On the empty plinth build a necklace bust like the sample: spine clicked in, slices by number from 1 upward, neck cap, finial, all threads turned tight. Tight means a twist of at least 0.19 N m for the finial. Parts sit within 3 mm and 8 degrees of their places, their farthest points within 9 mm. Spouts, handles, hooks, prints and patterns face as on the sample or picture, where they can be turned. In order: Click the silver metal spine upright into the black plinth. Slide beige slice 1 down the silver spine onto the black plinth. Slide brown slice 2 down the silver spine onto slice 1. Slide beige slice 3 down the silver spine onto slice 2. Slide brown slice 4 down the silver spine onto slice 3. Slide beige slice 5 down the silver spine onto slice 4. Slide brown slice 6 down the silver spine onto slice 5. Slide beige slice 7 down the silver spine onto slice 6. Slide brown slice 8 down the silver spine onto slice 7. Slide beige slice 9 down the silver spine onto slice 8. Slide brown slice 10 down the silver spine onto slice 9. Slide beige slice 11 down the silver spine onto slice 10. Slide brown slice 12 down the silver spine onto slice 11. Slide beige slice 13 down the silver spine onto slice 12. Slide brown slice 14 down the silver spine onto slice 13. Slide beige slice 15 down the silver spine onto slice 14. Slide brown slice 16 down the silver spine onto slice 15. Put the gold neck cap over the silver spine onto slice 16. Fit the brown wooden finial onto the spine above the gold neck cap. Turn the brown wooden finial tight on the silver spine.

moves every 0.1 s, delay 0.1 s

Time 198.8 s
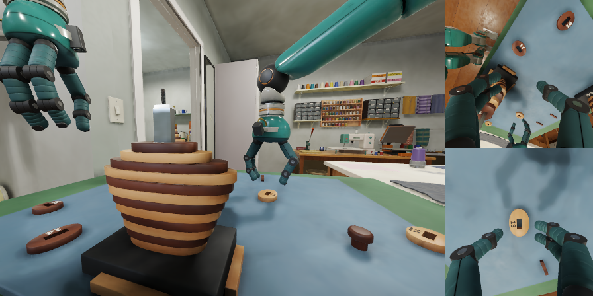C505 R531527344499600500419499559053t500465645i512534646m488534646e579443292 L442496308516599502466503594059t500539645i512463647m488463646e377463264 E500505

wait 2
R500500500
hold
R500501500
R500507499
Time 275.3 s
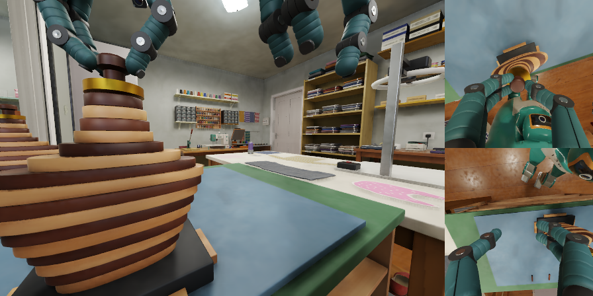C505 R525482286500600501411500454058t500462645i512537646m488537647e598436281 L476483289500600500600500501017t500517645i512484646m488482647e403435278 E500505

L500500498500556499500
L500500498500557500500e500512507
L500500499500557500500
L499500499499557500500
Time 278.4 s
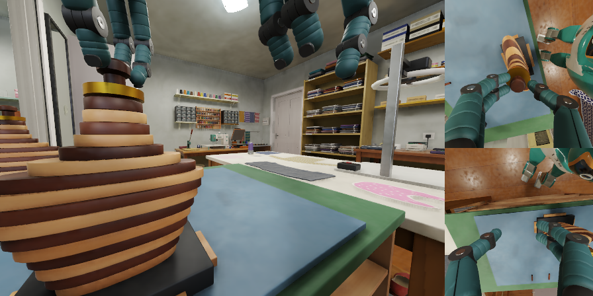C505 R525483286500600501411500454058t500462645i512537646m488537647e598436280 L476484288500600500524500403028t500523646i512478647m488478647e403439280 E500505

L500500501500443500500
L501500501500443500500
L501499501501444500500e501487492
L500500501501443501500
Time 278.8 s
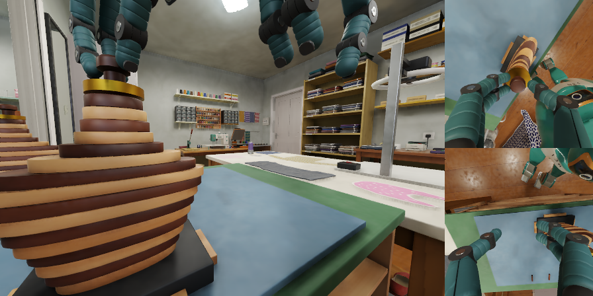C505 R525482286500600501411500454058t500462645i512537646m488537647e598436281 L476483289500600500588500453028t500523646i512478647m488478647e402434277 E500505

L499500501500443500500
L499501501500443500500e500488491
L499500501500443500500
L499499500500443500500
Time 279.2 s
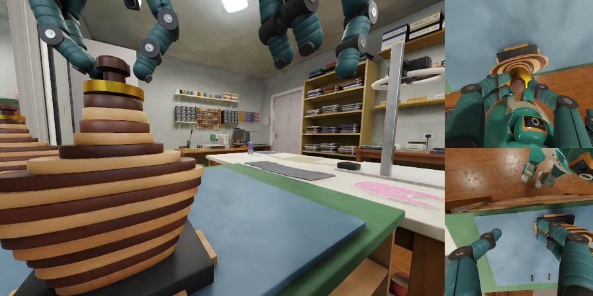C505 R525483286500600500411500454058t500462645i512537646m488537647e598436280 L475484289500600500594500535028t500523646i512478647m488478647e403429273 E500505

L500500500500443500500e502488491
L499500500500443501500
L499500500500443501500
L499500500501443500500e502488490
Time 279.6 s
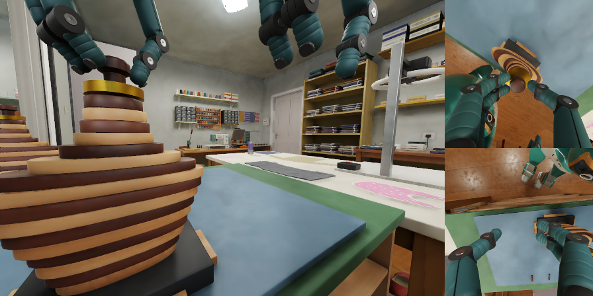C505 R525483286500600500411500454058t500462645i512537646m488537647e598436281 L475484290500600500537500593028t500523646i512478647m488478647e403424269 E500505

L499500500501443500500
L499500500500444500500e501494495
L499500499500443500500
L499500499500443500500e500501500
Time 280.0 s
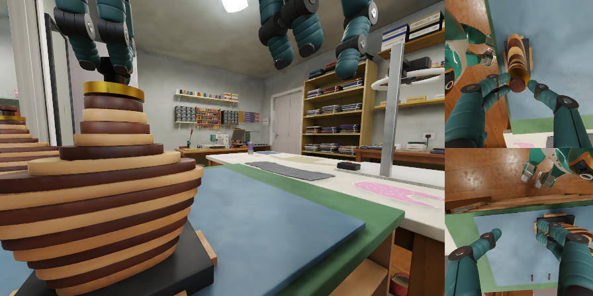C505 R525483286500600501411500454058t500462645i512537646m488537647e598436280 L475484290500600500455500589028t500523646i512478647m488478647e404420266 E500505

L500500499500443500500
L500500500500447500500t500495500i500505500m500505500
L500499500500466500500i500506500m500506500
L500500499500487500500t500495500i500506500m500506500
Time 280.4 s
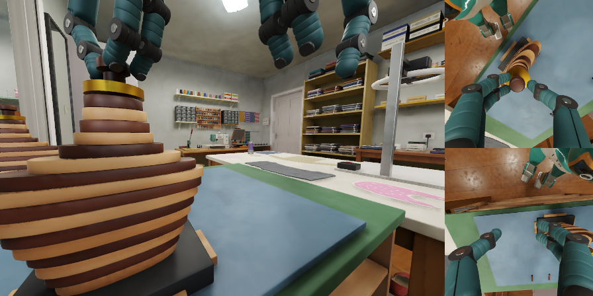C505 R525483286500600500411500454058t500462645i512537646m488537647e598436280 L475483289500600500405500532024t500521646i512480647m488480647e404418265 E500505

Lt500495500m500503500
Lt500497499i500503499m500503499
Lt500492496i500507497m500507497
Lt500487494i500511495m500511495
Lt500486494i500512495m500512495
Li500511496
hold
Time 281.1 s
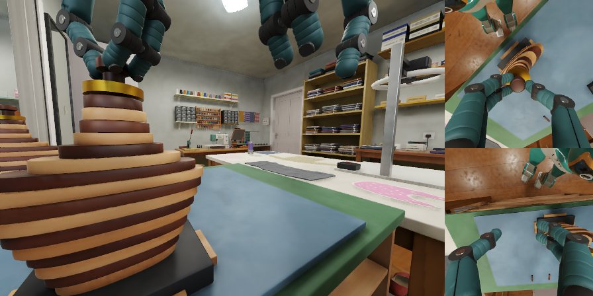C505 R525483286500600500411500454058t500462645i512537646m488537647e598436280 L475484289500600500404500528017t500517645i512484646m488483646e404418264 E500505

Lm500511496
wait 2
L500500501500523500500
L500500501500547500500
L500500501500557500500e497511509
L500500501500556500500
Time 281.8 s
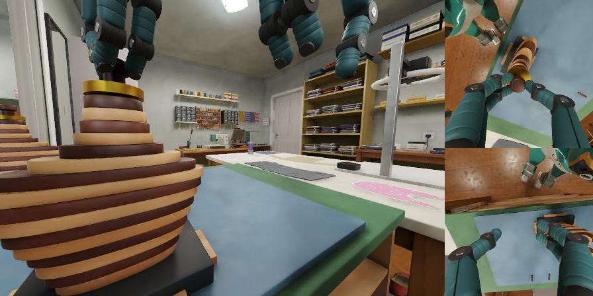C505 R525483286500600500411500454058t500462645i512537646m488537647e598436280 L475484289500600500425500566017t500517645i512484646m488483646e404420266 E500505

L501500501500556500500
L500500500500557500500e499510508
L501500500500558500500
L501500500500557500500
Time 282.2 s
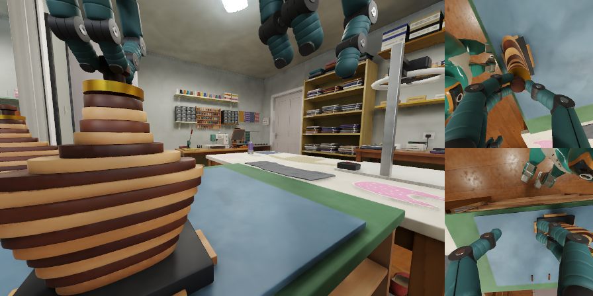C505 R525483286500600500411500454058t500462645i512537646m488537647e598436280 L475484289500600500498500600017t500517645i512484646m488483646e403425270 E500505

L501500500499557500500
L500500500499556500500e500509507
L500500500500557500500
L500500499500557500500
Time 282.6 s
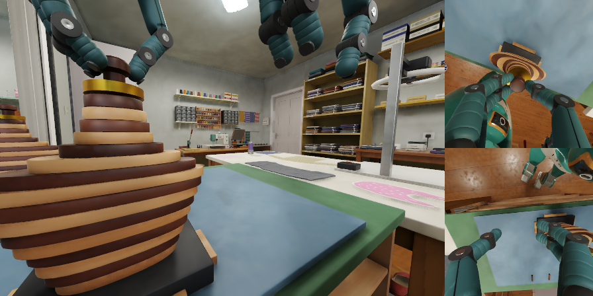C505 R525482286500600500411500454058t500462645i512537646m488537647e598436280 L475484289500600500573500568017t500517645i512484646m488483646e403430274 E500505

L500500499500557500500
L500500499500556500500e499511507
L500500499500557500500
L500500499499557500500e500511507
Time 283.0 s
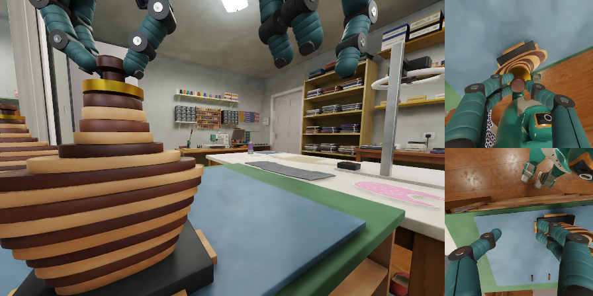C505 R525482286500600500411500454058t500462645i512537646m488537647e598436280 L475484289500600501600500491017t500517645i512484646m488483646e402435277 E500505

L499500499499557500500
L499500499499557500500
L499500500500557500500e501512507
L499500500500557500500
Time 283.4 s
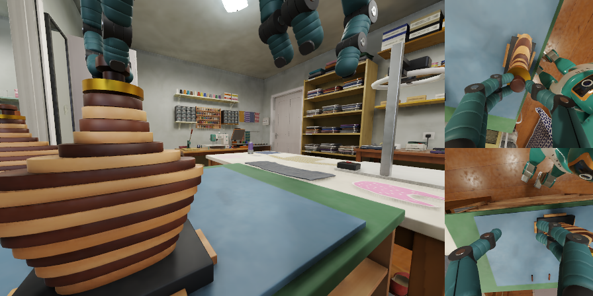C505 R525482286500600500411500454058t500462645i512537646m488537647e598436281 L475484289500600500559500419017t500517645i512484646m488483646e403440281 E500505

L499500500500556500500
L499500500499556500500e501505504
L499500500499557500500e500501500
L499500500500557500500e499499499
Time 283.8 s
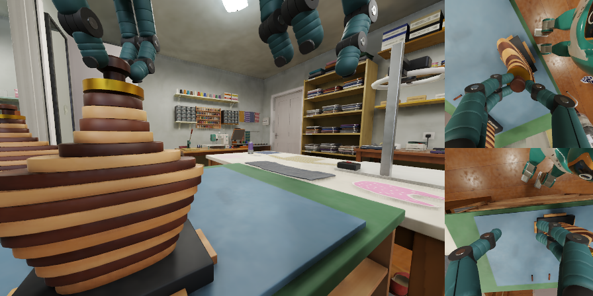C505 R525482286500600501411500455058t500462645i512537646m488537647e598436280 L475484288500600500480500402017t500517645i512484646m488483646e403445283 E500505

L499500500500558500500e500500500
L499500501500554500500
L499500501500533500500
L500500500500512500500
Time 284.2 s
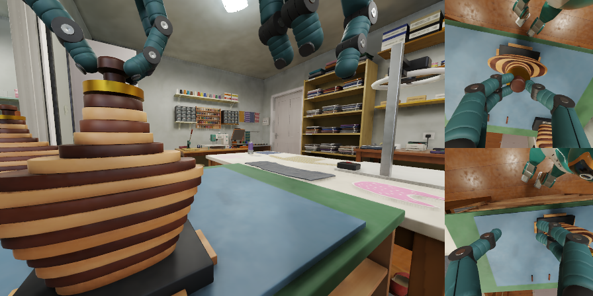C505 R525483286500600500411500454058t500462645i512537646m488537647e598436281 L475484289500600500417500445017t500517645i512484646m488483646e403446284 E500505

L500500500
hold
Lt500490496i500508497m500508497
Lt500496499i500503499m500503499
Lt500501500i500499500m500499500
Lt500502500i500498500m500498500
Lt500503500i500497500m500497500
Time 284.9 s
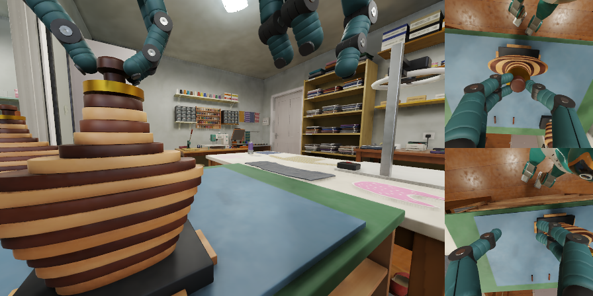C505 R525482286500600500411500454058t500462645i512537646m488537647e598436281 L475484289500600500414500448020t500519645i512482647m488482647e403447284 E500505

Lt500503500i500497500m500496500
Lt500503500i500497500m500497500
hold
L500500500500496500500i500498500m500499500
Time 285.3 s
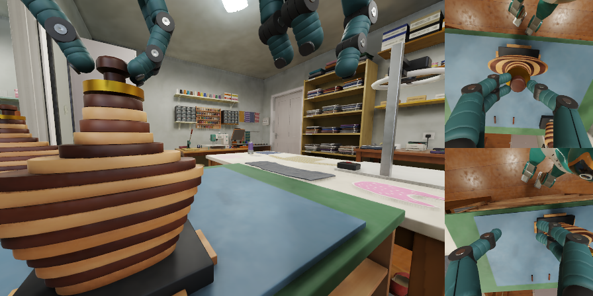C505 R525483286500600500411500454058t500462645i512537646m488537647e598436281 L475484289500600500414500448026t500522645i512479647m488479647e404447284 E500505

L500500500500477500500t500501500
L501500500500456500500e498487494
L501500499500445500500
L501499499500443500500
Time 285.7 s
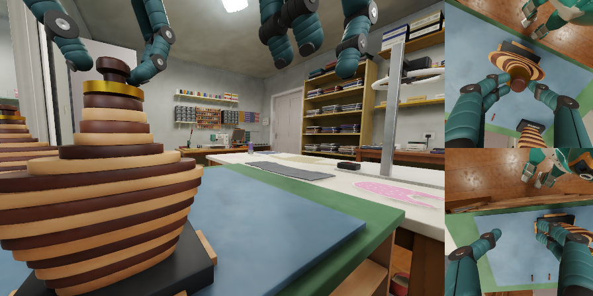C505 R525483285500600501411500455058t500462645i512537646m488537647e598436280 L475484289500600500444500417029t500523645i512478647m488478647e403445283 E500505

L501500500500443500500e498485491
L501500501500443500500
L501500501501443500500
L501499500501443500500
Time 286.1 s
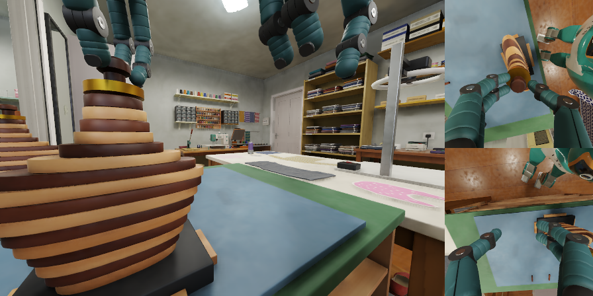C505 R525482286500600500411500454058t500462645i512537646m488537647e598436281 L475484289500600500525500403029t500523645i512478647m488478647e403438280 E500505

L500500500500444500500e498487491
L500500501500443500500
L500500501501443500500
L500500501500443500500e500489492
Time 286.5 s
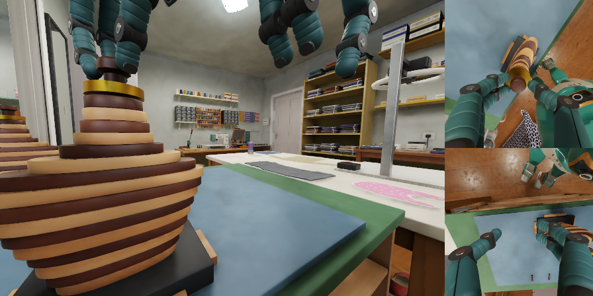C505 R525483286500600501411500455058t500462645i512537646m488537647e598436280 L476484289500600500589500454029t500523645i512478647m488478647e402433276 E500505

L500500501500443500500
L500500501500443500500e501487491
L499500501500444500500
L499499501500444500500
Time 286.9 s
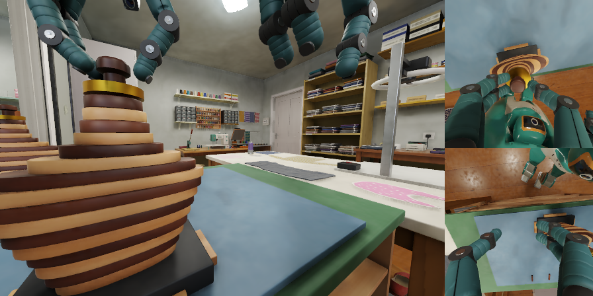C505 R525483286500600501411500455058t500462645i512537646m488537647e598436280 L475484289500600500594500535029t500523645i512478647m488478647e403429273 E500505

L499500500500443501500e502488491
L499500500501443501500
L499500500501443501500
L499500500500443500500e502488490
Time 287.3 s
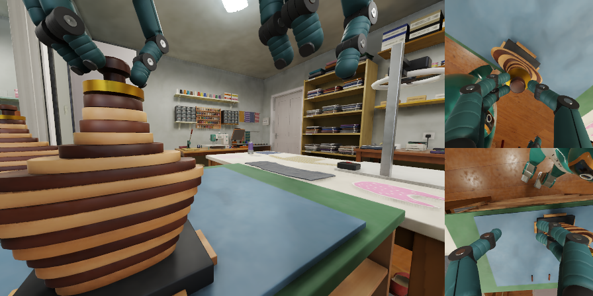C505 R525483286500600500411500454058t500462645i512537646m488537647e598436281 L475484290500600500536500593029t500523645i512478647m488478647e403423269 E500505

L499500500500443500500
L499500500500443500500e501495495
L500500499500443500500e499501500
L500500499500443500500e499501500
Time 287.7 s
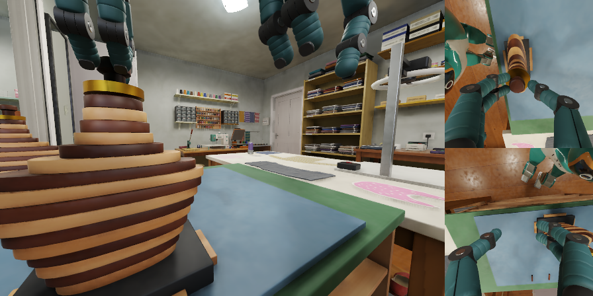C505 R525483286500600500411500454058t500462645i512537646m488537647e598436281 L475484290500600500454500589029t500523645i512478647m488478647e404419266 E500505

L499499499501444500500
L499500499500447500500t500496500i500504500m500504500
L500500499500466500500t500495500i500505500m500505500
L500500500500487501500i500505500m500505500
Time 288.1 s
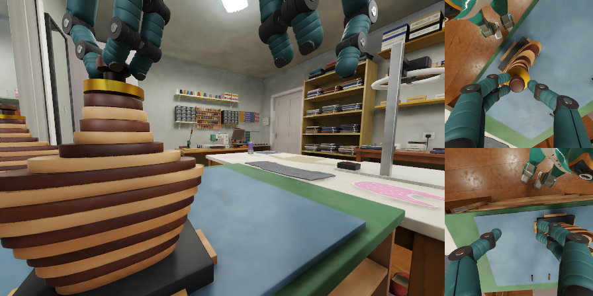C505 R525482286500600501411500454058t500462645i512537646m488537647e598436281 L474484289500600500405500531025t500522645i512479647m488479647e404418264 E500505

Lt500495500i500505500m500501500
Lt500495500i500501500
Lt500498499i500503499m500503499
Lt500494497i500507497m500508497
Lt500489495i500511496m500512496
Lt500487495i500512496m500512496
hold
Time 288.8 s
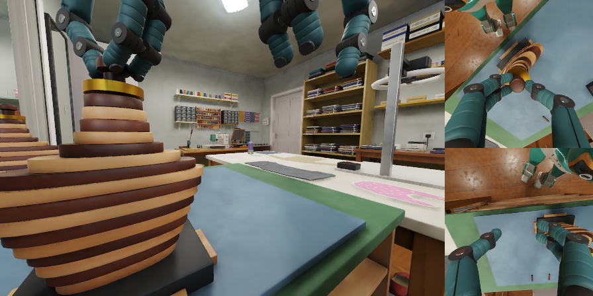C505 R525482286500600500411500454058t500462645i512537646m488537647e598436281 L474484289500600500404500527017t500517645i512483646m488482646e405417264 E500505

hold
L500500501500523500500
L500500501500547500500
L500500501500556499500e495511508
L500500501499557499500
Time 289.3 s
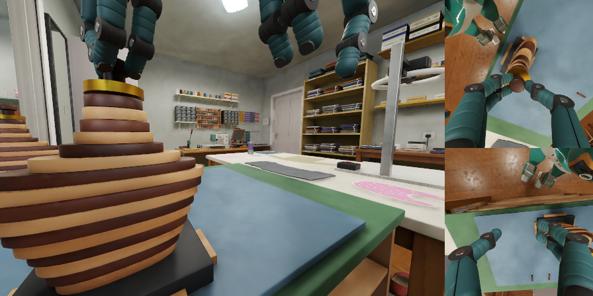C505 R525482286500600500411500454058t500462645i512537646m488537647e598436281 L475484289500600500424500565017t500517645i512483646m488483646e404420266 E500505

L500500501500557500500t500490496i500509497m500509497
L501500501500554500500t500489496i500510497m500510497
L500500500500493500500t500488495i500511496
hold
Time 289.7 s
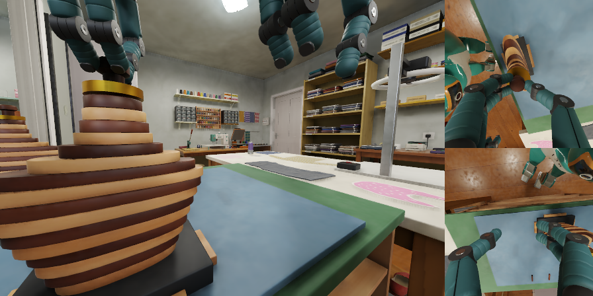C505 R525483286500600500411500454058t500462645i512537646m488537647e598436280 L475484290500600500486500599016t500517645i512483647m488484646e403425270 E500505

hold
L499501500
hold
Lt500485494i500513496m500512496
Lt500476488i500520492m500519492
Lt500470483i500525488m500524489
hold
Li500525488
Lm500524489
hold
L499500500500500500500
L499500500500505500500e501498499
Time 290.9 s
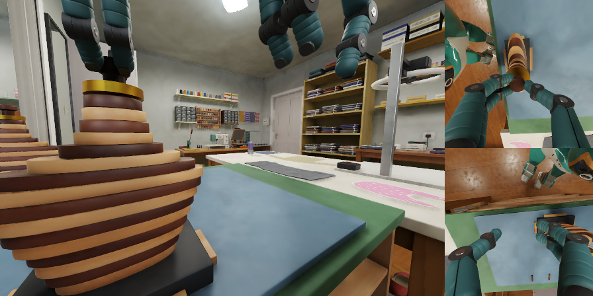C505 R525483286500600500411500454058t500462645i512537646m488537647e598436280 L475484290501600500461500592015t500516644i512484646m488484646e403424269 E500505

L500501500500510500500
L500501500500513500500
L499500500500513500500
L500500500500514500500
